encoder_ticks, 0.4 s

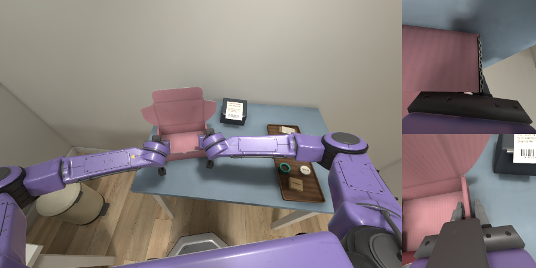R joints 69 40 85 112 -134 -86 113, 552 -98 35, 71 0 -70, 0 -100 0, 27. L joints 73 39 80 112 -130 -90 113, 549 116 32, 71 8 -70, 0 99 11, 21. Torso joints 726. Base. Head -8 53. Camera 124 -10 634, 60 -8 -80, -14 -99 0
2837,2498,3011,3326,526,1073,3328,27,2882,2495,2959,3328,565,1023,3328,21,726,0,0,2048,1958,2651

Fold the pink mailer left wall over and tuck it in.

2843,2502,3013,3330,536,1073,3322,33,2886,2496,2959,3328,574,1013,3326,33,726,0,0,2048,1958,2651
